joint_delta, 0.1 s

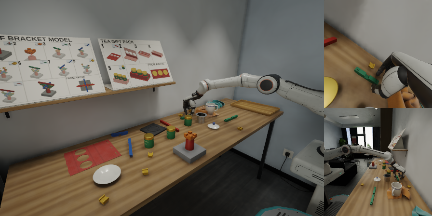R joints -6 67 38 -14 44 -7, 936 112 36, 0 1 -100, 100 6 0, 18, tips 21 38 177, 22 94 178, 9 62 106, -14 57 94, -31 55 84. Torso joints 478. Base. Camera 16 998 536, 78 -52 -34, -56 -83 -1

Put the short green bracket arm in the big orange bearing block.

R500507505504484505494t500506500i500496500m500500500r500500500l500500500 B500500500
